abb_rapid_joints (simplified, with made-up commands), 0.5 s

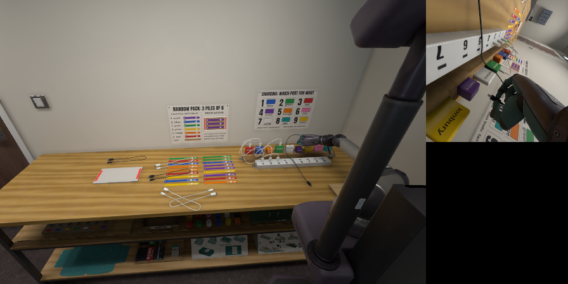R joints 55 105 96 62 -42 46 -156, 764 -95 139, 93 17 -33, -22 97 -10, 0, tips 19 36 106, 19 56 108, 6 45 63, -11 44 55, -22 42 51. Torso joints 722. Base. Camera -391 468 823, 85 2 -52, 2 -100 0
MoveAbsJ [55.1,105.1,96.2,62.1,-41.7,46.1,-155.9], v10, fine, tool0;
g_MoveTo 0.0;
Set_thumb [18.5,36.3,106.1];
Set_index [18.7,56.3,108.0];
Set_middle [6.4,45.0,62.8];
Set_ring [-10.5,43.5,55.4];
Set_little [-22.0,42.0,50.5];
Set_torso [722.4];
Set_base [0.0,0.0,0.0];

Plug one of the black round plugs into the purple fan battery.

MoveAbsJ [54.9,110.3,97.7,61.5,-36.2,40.3,-161.6], v50, fine, tool0;
g_MoveTo 0.1;
Set_thumb [19.5,45.3,101.1];
Set_index [20.7,46.3,101.0];
Set_middle [6.4,45.0,61.9];
Set_ring [-10.1,43.3,55.6];
Set_little [-21.5,41.9,50.6];
Set_base [-0.1,0.1,0.0];
